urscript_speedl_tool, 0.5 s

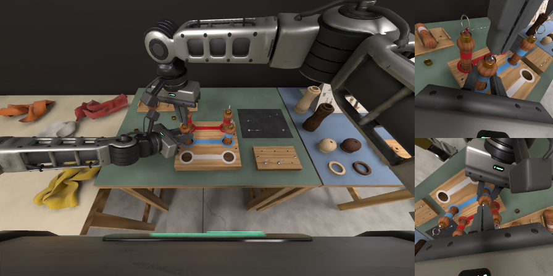R -75 320 300, 3 100 -2, -96 4 28, 1. L -75 399 302, 63 47 62, 71 -1 -71, 27. Base. Head 0 55. Camera 488, 0 82 58, 100 0 0

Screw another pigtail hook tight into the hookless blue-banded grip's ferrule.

speedl(in_tool([0.003, 0.001, 0.000, 0.01, 0.07, 2.25]), a=5) # right
rq_move(255) # right
speedl(in_tool([0.000, 0.000, 0.000, 0.00, 0.00, 0.00]), a=5) # left
rq_move(255) # left
set_base([0.000, 0.000, 0.000])
set_head([0.00, 0.00])
